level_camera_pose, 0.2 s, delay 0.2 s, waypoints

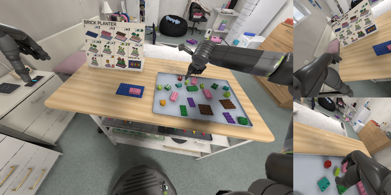R 275 373 495, -8 99 7, 64 0 77, 29, tips 15 16 125, 15 77 125, 6 43 74, -10 41 66, -22 39 59. L -336 185 271, 1 100 0, 20 0 -98, 96, tips 15 12 123, 21 -106 124, 4 -106 125, -13 -107 122, -28 -104 102. Base. Head -11 40. Camera 447, 3 77 64, 100 -4 0
R569593374492599507564500577029t500500500i500500500m500500500r500500500l500500500 L416546318501600500520500402096t500500500i500500500m500500500r500500500l500500500 B500500500 E500500

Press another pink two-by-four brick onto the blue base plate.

R585596378491599505546500589029i500501500m500500499l500500499 L416546318500600500520500402096 E501500
